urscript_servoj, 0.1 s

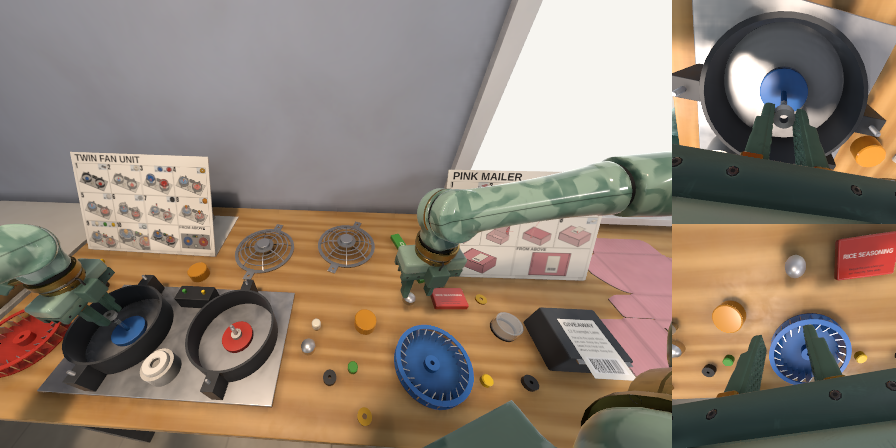R joints 111 67 -123 132 106 -84 103, 350 -283 941, 0 1 -100, -24 -97 -1, 41. L joints 85 49 -94 78 113 -91 -57, 541 348 897, 0 0 -100, 92 -39 0, 21. Torso joints 343. Base. Camera 143 -28 1385, 70 -25 -67, -34 -94 0
servoj([1.9451, 1.1644, -2.1488, 2.3015, 1.8416, -1.4725, 1.7982]) # right
rq_move(161) # right
servoj([1.4894, 0.8620, -1.6366, 1.3565, 1.9637, -1.5885, -0.9907]) # left
rq_move(207) # left
set_torso([0.343])
set_base([0.000, 0.000, 0.0000])

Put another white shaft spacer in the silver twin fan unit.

servoj([1.9447, 1.1640, -2.1489, 2.3005, 1.8417, -1.4720, 1.7974]) # right
servoj([1.4813, 0.8584, -1.6358, 1.3513, 1.9531, -1.5782, -0.9952]) # left
rq_move(255) # left
